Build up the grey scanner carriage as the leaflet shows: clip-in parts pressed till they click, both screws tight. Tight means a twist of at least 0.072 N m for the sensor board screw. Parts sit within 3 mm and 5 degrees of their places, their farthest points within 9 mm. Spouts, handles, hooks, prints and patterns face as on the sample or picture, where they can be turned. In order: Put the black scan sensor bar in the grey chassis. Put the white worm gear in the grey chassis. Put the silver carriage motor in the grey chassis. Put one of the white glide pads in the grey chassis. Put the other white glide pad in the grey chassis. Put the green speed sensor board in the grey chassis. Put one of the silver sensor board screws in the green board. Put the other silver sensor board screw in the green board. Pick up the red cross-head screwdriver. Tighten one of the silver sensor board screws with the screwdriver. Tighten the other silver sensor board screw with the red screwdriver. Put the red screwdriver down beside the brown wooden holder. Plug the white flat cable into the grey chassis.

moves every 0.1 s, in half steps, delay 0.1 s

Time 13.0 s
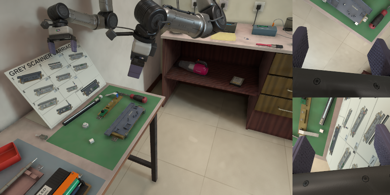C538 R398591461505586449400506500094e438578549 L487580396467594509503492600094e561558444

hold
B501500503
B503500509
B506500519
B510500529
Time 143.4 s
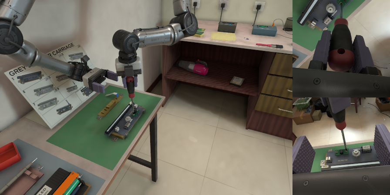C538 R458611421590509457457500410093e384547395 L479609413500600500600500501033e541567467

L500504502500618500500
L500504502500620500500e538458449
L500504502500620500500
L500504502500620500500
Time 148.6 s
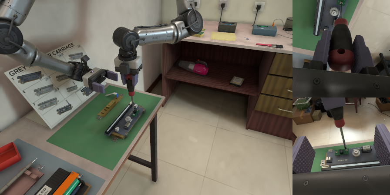C538 R458611422590509457457500410093e384547395 L480607414500600500598500479033e543566465

L500500500500386502500
L500500498500384500500
L500500498500384500500e441516544
L498500500500384500500e454510532
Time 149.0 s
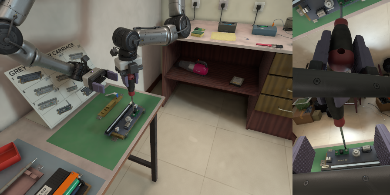C538 R458611422590509457457500410093e384547395 L480607413500600501581500558033e532572475

L500500500500386500500e472506520
L502498500500388498500e489504508
L500498498500404500500e496500503
L500500498498426500500e495500505
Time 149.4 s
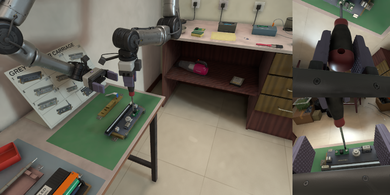C538 R458611422590509457457500410093e384547395 L480607413500600501511499599033e525573480

L500504500498458500500
L500508500500484500500
L500512500
L500512498500504500500
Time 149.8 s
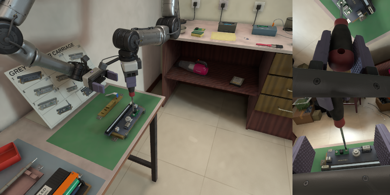C538 R458611422590509457457500410093e384547395 L480608413500600500476500597033e524573481

L498508500500528500500
L500504500500558500500e537494475
L500504500500588500500
L500502502500606500500
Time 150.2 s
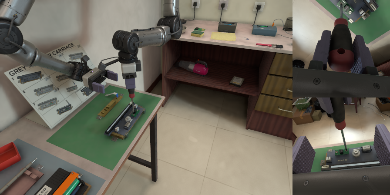C538 R458611421590509457457500410093e384547395 L480609413500600500495500600033e527573479

L498504502498614500500e559478454
L500504502500618500500
L500504502500618500500
L500504502500616500500
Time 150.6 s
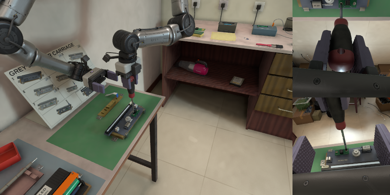C538 R458611421590509457457500410093e384547395 L480609413500600500568500573033e539568469

L500504502500616500500e544464448
L500504502500616500500
L500504502500618500500
L500504502500618500500
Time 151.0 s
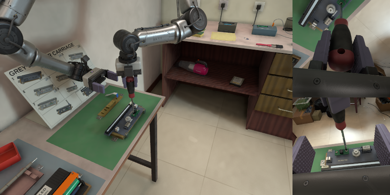C538 R458611421590509457457500410093e384547395 L480609413500600500600500498033e547561459

L500504502500618500500e524454451
L500504502500616500500
L500504502500616498500
L500504502498616498500
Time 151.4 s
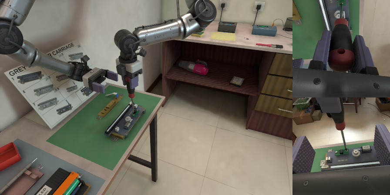C538 R458611421590509457457500410093e384547395 L480609413500600500564500424033e552552449

L500504502500616500500
L500504502500616500500e504450457
L500504502500618498500
L500504502500618498500
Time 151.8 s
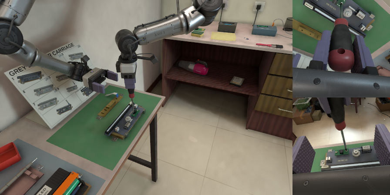C538 R458611421590509457457500410093e384547395 L480609413500600500486500401032e554543440

L500504502500616500500
L502504502500616500500
L500504502500616498500
L500504500500616498500e492478483
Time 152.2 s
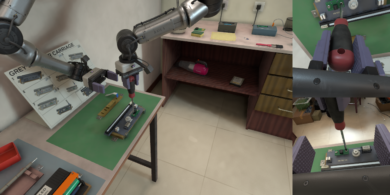C538 R458611421590509457457500410093e384547395 L480609413499600500417499445032e553533433

L500504500500618498500e495494495
L500504502500616500500e498498498
L500504502500618500500e498502502
L500504500500618500500
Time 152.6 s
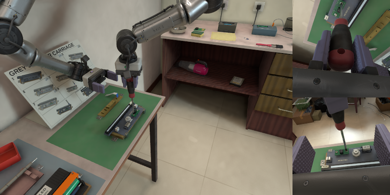C538 R458611421590509457457500410093e384547395 L480609413500600500403500526032e552529430

L500504500500616500500
L500504500500612500500
L498504502500588498500
L498504502498562500500e477464477
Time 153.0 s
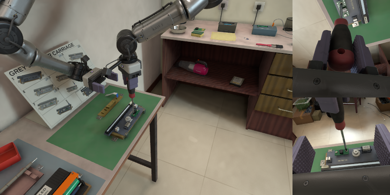C538 R458611421590509457457500410093e384547395 L480609413499600500454499589032e550524427

L496504503500546500500e439410453
L500504502500530500500e430406455
hold
hold
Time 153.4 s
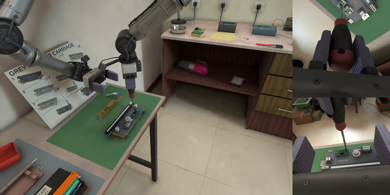C538 R458611421590509457457500410093e384547395 L479609413500600500489500599033e541509420

hold
L500494500
L500484500500494500500e514502502
L498484500500472500500e534530514
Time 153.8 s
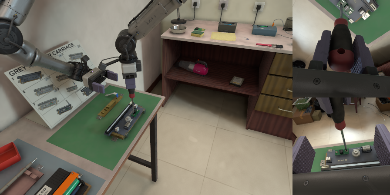C538 R457611421590509457457500410093e384547395 L480609413499600500489500599033e540508419

L498492500500444500500e553570531
L500498500500414500500e559600549
L502500500500394500500
L502502500500384500500e527562537
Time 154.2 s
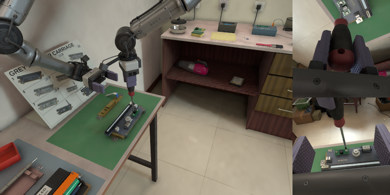C538 R458611421590509457457500410093e384547395 L479607413500600500454500589033e549520425

L500500498500384500500
L500500502500386500500
L500500502500386500500
L500500500498384500500
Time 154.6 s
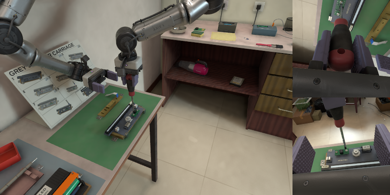C538 R458611421590509457457500410093e384547395 L480607413500600500403500525033e554532432

L500500500500384500500
L500498502500384502500
L500500502500384502500
L498500502500384500500
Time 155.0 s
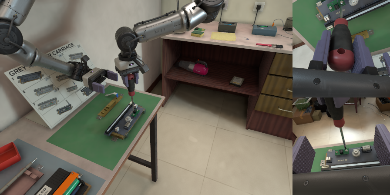C538 R458611421590509457457500410093e384547395 L480607413500600500417500444032e555542439

L498500500500384500500
L498500500500384500500
L500500500500386500500e485540538
L500500500500384500500e484534534
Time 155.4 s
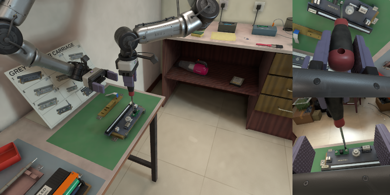C538 R458611421590509457457500410093e384547395 L480607413500600500487500401032e553552448

L500500500500384500500
L498500500500384500500
L498500500500386500500
L498498498498384500500
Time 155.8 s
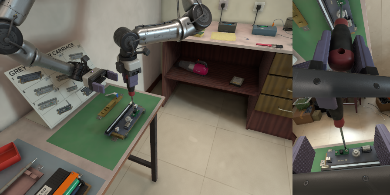C538 R458611421590509457457500410093e384547395 L480607414500600500566500425032e549560457

L498498500498384500500
L498500500500384500500e458530546
L500500500500386502500
L500500498500386500500
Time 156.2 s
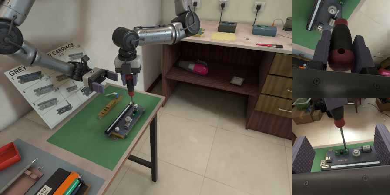C538 R458611422590509457457500410093e384547395 L479607414500600500600500499032e540567467

L498500500500384500500
L498498498500384500500e441520544
L500498498500384500500e456512532
L502498498500386500500e472506520
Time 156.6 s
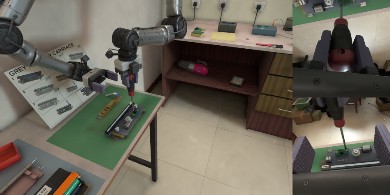C538 R457611422590509457457500410093e384547395 L479607413500600500567500574032e529572477

L502500500500388500500e489502509
L500500500498404500500e499502504
L500500500498426500500e497500504
L500504500500458500500
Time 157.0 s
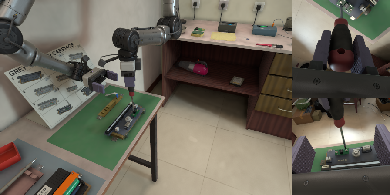C538 R458611421590509457457500410093e384547395 L480607413500600500494500600032e525573480

L498508500500484500500
L500512498
L500512500500504500500
L500506500500528500500
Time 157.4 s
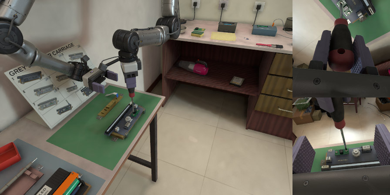C538 R458611421590509457457500410093e384547395 L480609413500600500475500597032e524573481

L500502500500558500500e535494477
L500502500500588500500
L500502500500606500500
L498502502500614500500e558480452
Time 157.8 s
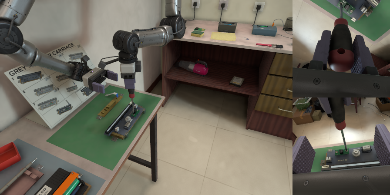C538 R458611421590509457457500410093e384547395 L480609413500600500513500599033e530572477

L498502502500616500500
L500504502500616500500
L498504502500616500500e546466450
L500504502500616500500
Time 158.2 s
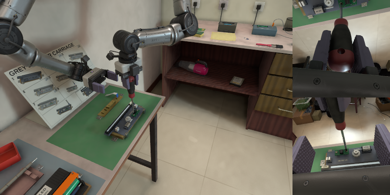C538 R458611421590509457457500410093e384547395 L480609413500600500582500557033e541567467

L500504502500616500500
L500504502500616500500
L498504502500616498500e528458450
L500504502500616498500
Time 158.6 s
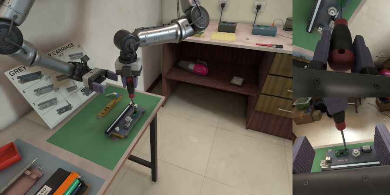C538 R458611421590509457457500410093e384547395 L480610413500600500597500476032e549559456

L500504502500616500500
L500504502500616500500
L500504502500616500500e510452456
L500504502500616498500
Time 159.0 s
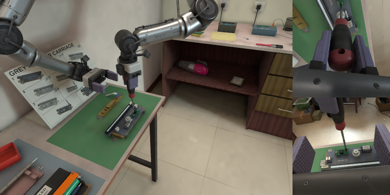C538 R458611421590509457457500410093e384547395 L480610413500600500547500412032e553550447

L500504502500616498500
L500504502500616498500
L500504502500616500500
L500504502500616498500
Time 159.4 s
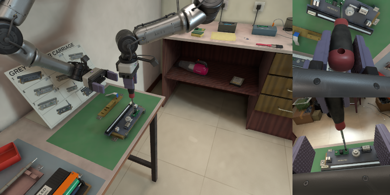C538 R458611421590509457457500410093e384547395 L480610413500600499465499406032e554540438

L498504502500616498500e487452463
L498504502500616498500
L500504500500616498500e492478485
L500504502500616498500e496496497
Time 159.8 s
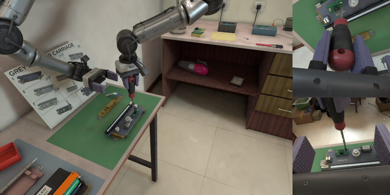C538 R458611421590509457457500410093e384547395 L480610413499600500407499464032e553530431

L500504502500618498500e496500499
L500504500500618498500e498504502
L500504500500616498500
L500504500500616498500
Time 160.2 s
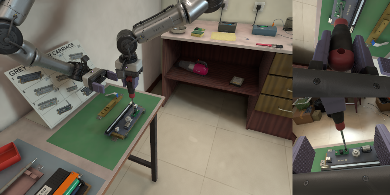C538 R458611421590509457457500410093e384547395 L480610413499600499411500546032e552530431

L498504500500612498500
L498504502500588498500
L496504503500560500500e475460475
L496504503500546500500e435406452
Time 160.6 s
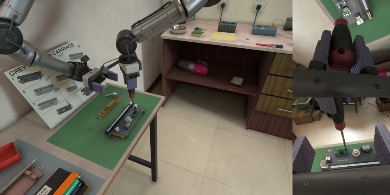C538 R458611421590509457457500410093e384547395 L480610413500600500468500595032e550523426

L498504502500530500500e432408456
hold
hold
L500504502
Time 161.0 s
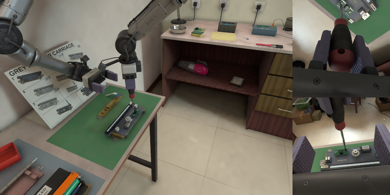C538 R457611421590509457457500410093e384547395 L480610413499600500490500599032e540508420

L500502500
L498494502500498498500
L498484502500496498500e508500501
L498484500500474498500e530526512
